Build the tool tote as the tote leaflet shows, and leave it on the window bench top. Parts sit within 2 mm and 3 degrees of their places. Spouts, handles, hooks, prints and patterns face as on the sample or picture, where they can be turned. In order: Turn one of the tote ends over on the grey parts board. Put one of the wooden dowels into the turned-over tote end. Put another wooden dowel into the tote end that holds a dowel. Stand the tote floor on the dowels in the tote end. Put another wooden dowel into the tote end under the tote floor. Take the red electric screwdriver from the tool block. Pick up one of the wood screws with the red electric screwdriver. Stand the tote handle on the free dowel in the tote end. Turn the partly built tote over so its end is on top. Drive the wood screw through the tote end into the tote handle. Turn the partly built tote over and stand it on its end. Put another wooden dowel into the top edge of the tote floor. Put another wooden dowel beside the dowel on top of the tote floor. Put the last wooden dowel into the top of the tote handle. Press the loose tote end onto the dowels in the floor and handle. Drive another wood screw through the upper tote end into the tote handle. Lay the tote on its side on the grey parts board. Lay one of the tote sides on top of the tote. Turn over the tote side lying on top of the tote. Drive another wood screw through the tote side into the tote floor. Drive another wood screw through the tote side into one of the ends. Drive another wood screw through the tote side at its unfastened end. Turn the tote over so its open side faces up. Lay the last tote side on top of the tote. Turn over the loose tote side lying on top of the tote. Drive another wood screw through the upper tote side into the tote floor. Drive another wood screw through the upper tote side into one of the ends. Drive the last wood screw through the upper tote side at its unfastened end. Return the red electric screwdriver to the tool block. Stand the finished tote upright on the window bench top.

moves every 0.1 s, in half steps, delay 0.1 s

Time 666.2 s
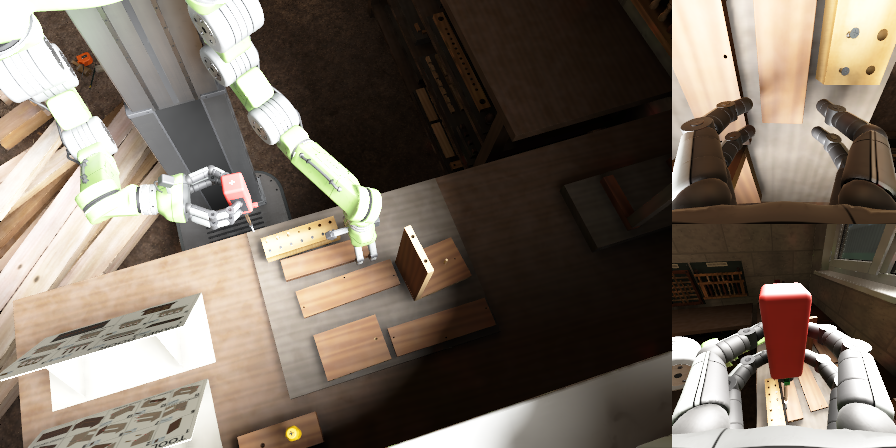C568 R447738358598517511512500401035t519475646i518526646m482527646r482476646e351766408 L512833367500600500471500596071t518544647i518457647m482457647r482543647e459768424

L498530502
L498526502
L498518502
L498510502
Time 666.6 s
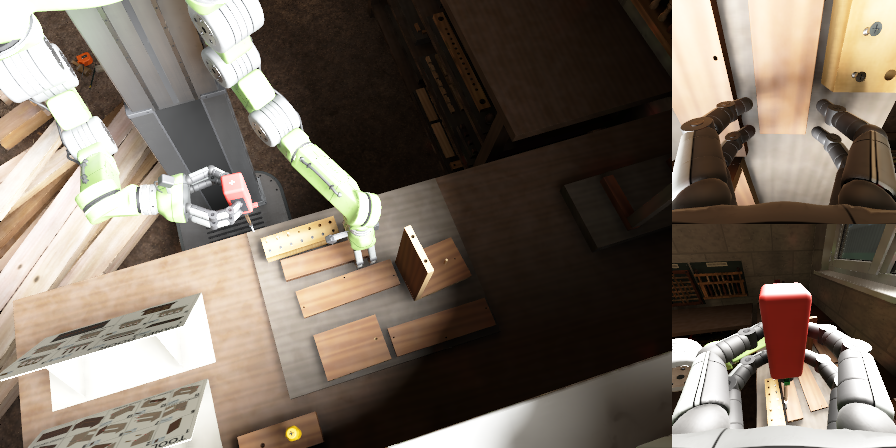C568 R447738358598517511512500401035t519475646i518526646m482527646r482476646e351766408 L511839367500600500471500596071t518544647i518457647m482457647r482543647e460769423

L498504500
hold
L498498502
hold
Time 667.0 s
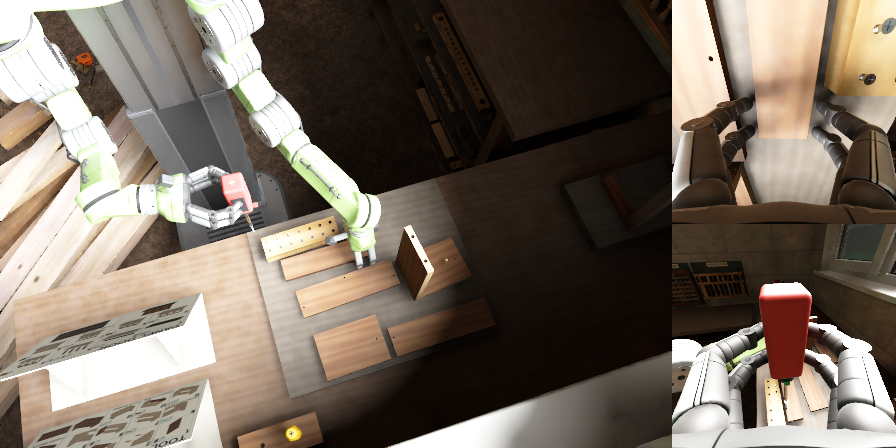C568 R447738358598517511512500401035t519475646i518526646m482527646r482476646e351766408 L511840366500600500471500596071t518544647i518457647m482457647r482543647e460770423

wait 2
Lt500495500i500505500m500505500r500495500
hold
Lt500495500i500505500m500505500r500495500
Lt500495500i500505500m500505500r500495500
